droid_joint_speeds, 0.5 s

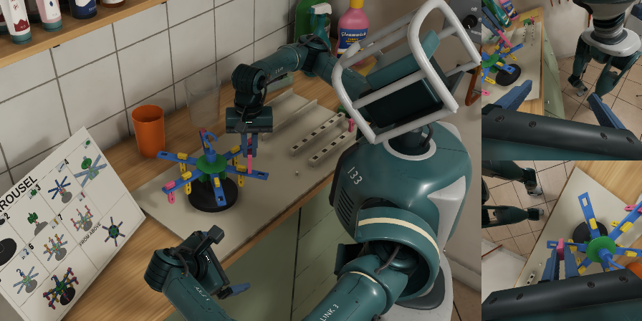R joints 97 45 -79 116 -77 103 -31, 382 -162 213, -2 0 -100, 97 24 -2, 11. L joints 105 66 -111 109 -32 73 -117, 348 173 184, -37 -71 -60, -65 66 -38, 110. Torso joints 448. Base. Camera 138 927 1091, 19 -75 -63, -97 -24 0

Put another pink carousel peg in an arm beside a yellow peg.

[-0.03, -0.61, -0.11, -0.57, -0.16, -0.08, -0.33, 1.00, 0.00, 0.00, 0.00, 0.00, 0.00, -0.01, 0.00, 0.00, 0.003, 0.000, 0.000, 0.000]
